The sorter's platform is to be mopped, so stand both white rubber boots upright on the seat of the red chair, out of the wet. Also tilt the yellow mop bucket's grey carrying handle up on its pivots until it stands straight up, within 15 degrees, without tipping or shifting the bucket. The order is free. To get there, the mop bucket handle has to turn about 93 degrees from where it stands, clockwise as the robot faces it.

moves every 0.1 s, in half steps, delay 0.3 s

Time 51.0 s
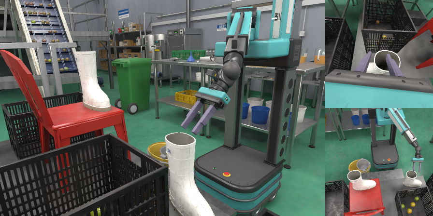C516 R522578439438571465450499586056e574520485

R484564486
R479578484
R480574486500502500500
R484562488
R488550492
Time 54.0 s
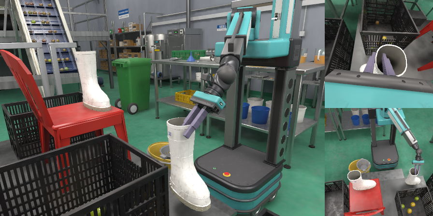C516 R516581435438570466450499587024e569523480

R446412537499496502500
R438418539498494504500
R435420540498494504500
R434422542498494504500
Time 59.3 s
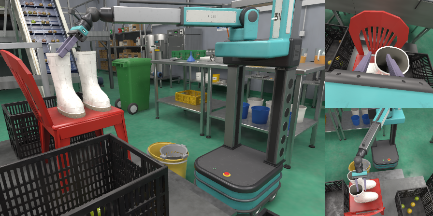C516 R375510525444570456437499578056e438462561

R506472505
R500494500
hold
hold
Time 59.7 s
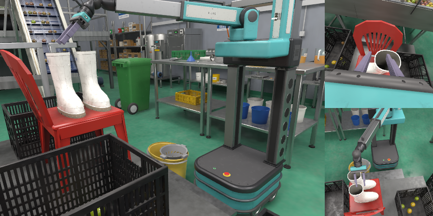C516 R378496528444571456437499578056e441449564

R528500526504504495460
R555500556510508489460
R574500574512510488460
R579504581515510487500
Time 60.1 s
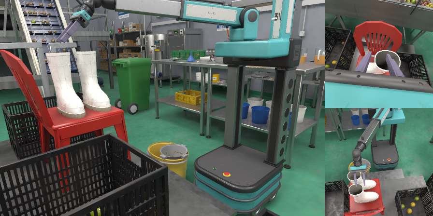C516 R378495528444570456437499578056e442448564

R579508583516510485461
R578510584516512483500
R575514585516512483500
R572520586516512483500
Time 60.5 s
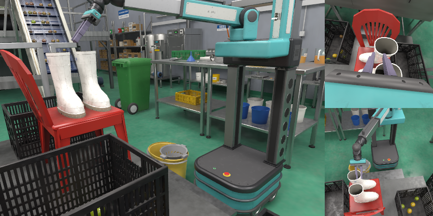C516 R393495542448578466442497582018e454444570

R570528587516512483500
R565536588515512483500
R558546589515512483500
R552554588515510483500
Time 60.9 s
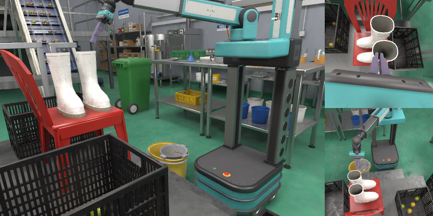C516 R409498561455587480449493586000e465442578

R547562584515510483500
R544568582515512483500
R538570579515510483500
R534574580515510483500
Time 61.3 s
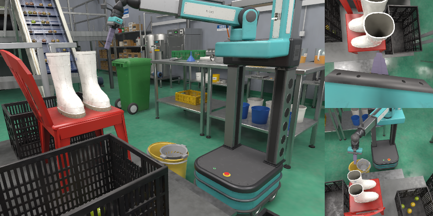C516 R422508580465593493455490589000e472446587

R532576579515510483500
R531578576512510484500
R529578575512508484500
R528578573512508484500
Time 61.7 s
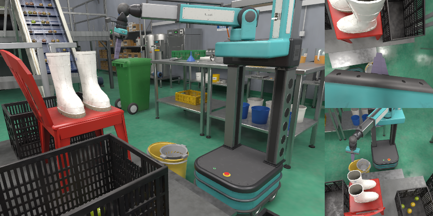C516 R431523597476597505461486591000e472457595

R526580572510508483500
R526582572509508485500
R526582572509508485500
R525580569509508485500
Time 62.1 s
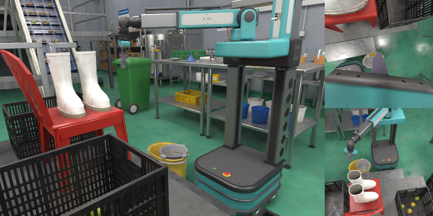C516 R437540614489598515465482592000e470471603

R524580568509508485500
R525582569509508485500
R526582567509506485500
R526582567508506484500
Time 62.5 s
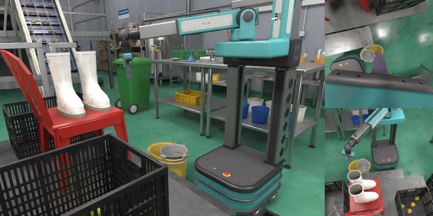C516 R443558629502598521468480593000e466487612

R524582566508506484500
R524582568508508484500
R524582566508506484500
R524580566508506484500
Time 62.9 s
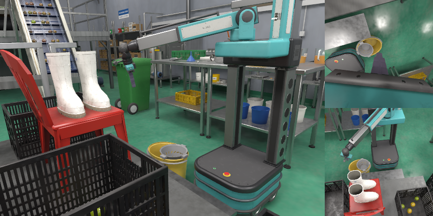C516 R449576644515595527470478593000e463504622

R522574561507506485500
R520564553506506487500
R513538530
R504512511501500498500
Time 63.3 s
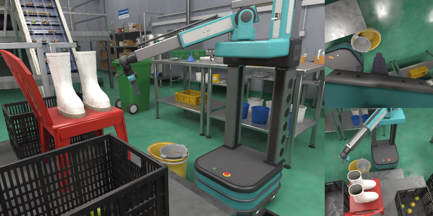C516 R454594658528591531472477593000e458523632

hold
hold
hold
R500500500
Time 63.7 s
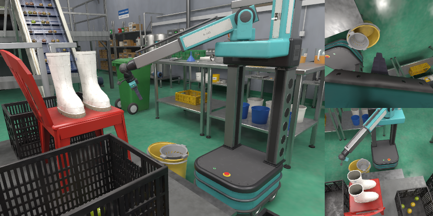C516 R457603666534588532473476593000e456533638

R500502500
R500506500e500506500
R500514500e500514500
R500520500e500520500
R500526500e498528499
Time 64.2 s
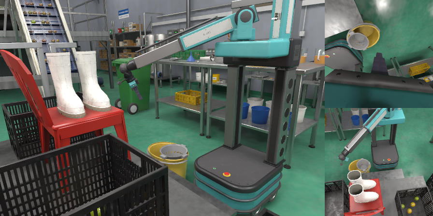C516 R457604666534588532473476593000e456533638

R500534500e498534499
R500540500e498542499
R500544500e497546501
R500552500e497552501
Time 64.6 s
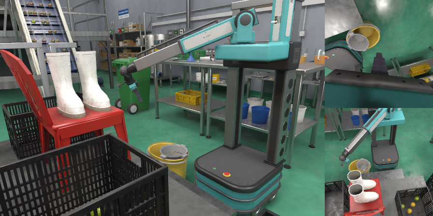C516 R457609666534588532473476593000e456537638

R500558500e497558501
R500556500e497556501
R500548500e498548499
R500546500e498546499
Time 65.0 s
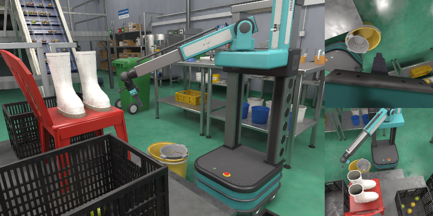C516 R457620666534588532473476593000e456547638

R500544500e498544499
R500544500e498544499
R500544500e498544499
R500544500e498544499
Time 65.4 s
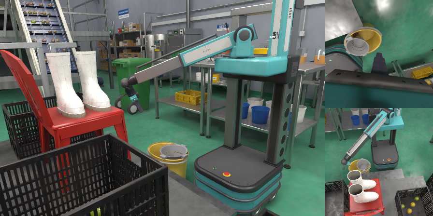C516 R457631666534588532473476593000e456558638

R498544499e498546499
R500546500e498546499
R500546500e498548499
R500546500e498546499
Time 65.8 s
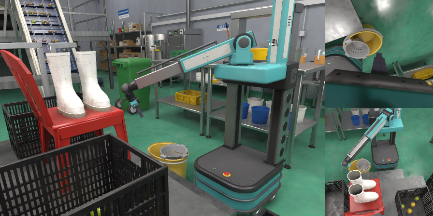C516 R457640666534588532473476593000e456568638

R500546500e498546499
R500546500e498548499
R500546500e497548501
R500546500e497546501
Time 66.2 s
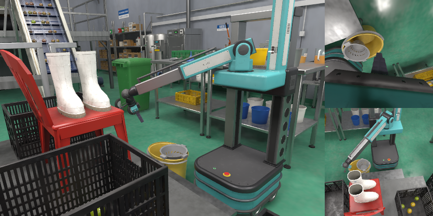C516 R457650666534588532473476593000e456578638

R500546500e498546499
R500544500e498546499
R500544500e498544499
R500546500e498546499
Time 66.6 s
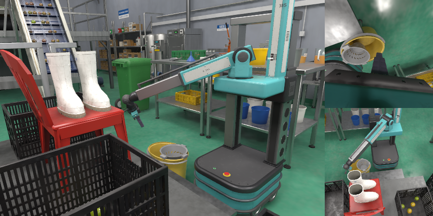C516 R457661666534588532473476593000e456589638

R500544500e498544499
R500546500e498546499
R500546500e498546499
R500546500e498546499
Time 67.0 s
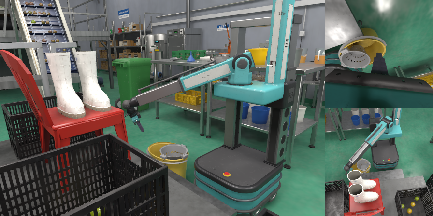C516 R457671666534588532473476593000e456598638

R500544500e498544499
R500544500e498546499
R500544500e497544501
R500540500e498542499
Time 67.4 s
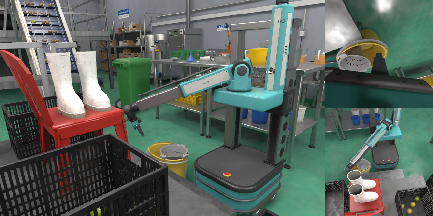C516 R457680666534588532473476593000e456608638

R500534500e498536499
R500526500
R500520500e497520501
R500514500
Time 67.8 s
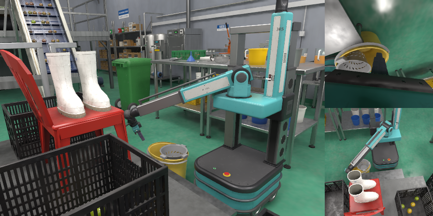C516 R457690666534588532473476593000e456618638

hold
hold
hold
hold
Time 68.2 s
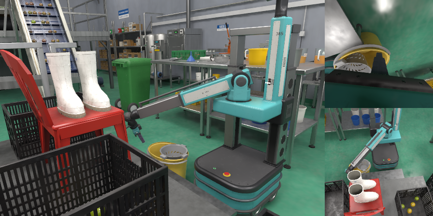C516 R457693666534588532473476593000e456623638

hold
R499542497500498500500
R499584493500496500500
R501600494
R502598496500498500500
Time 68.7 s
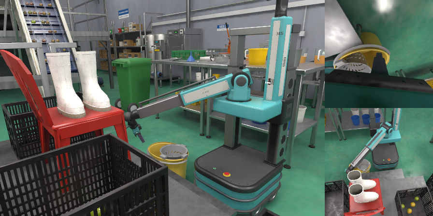C516 R457693666534588532473476593000e456622638

R504598500
R511592501
R516570503
R518544504
